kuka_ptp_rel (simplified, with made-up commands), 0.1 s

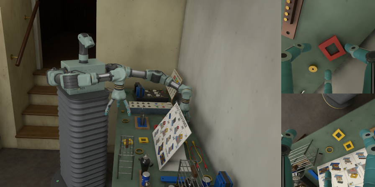R joints 104 5 -89 91 -113 112 139, 449 57 1106, 0 0 -100, 0 100 0, 142, tips 0 -82 147, 71 41 147, -71 41 147. L joints 77 70 -91 51 -112 91 75, 442 669 901, 0 0 -100, -52 86 0, 83, tips 0 49 147, 43 -25 146, -43 -25 147. Torso joints 416. Base. Camera 1646 -660 1779, -75 55 -36, 57 82 8

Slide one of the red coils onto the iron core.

L: PTP_REL {A1 0.00, A2 -0.42, A3 -0.04, A4 -1.21, A5 0.31, A6 0.46, A7 -0.60}
L: GRIP(83.4)
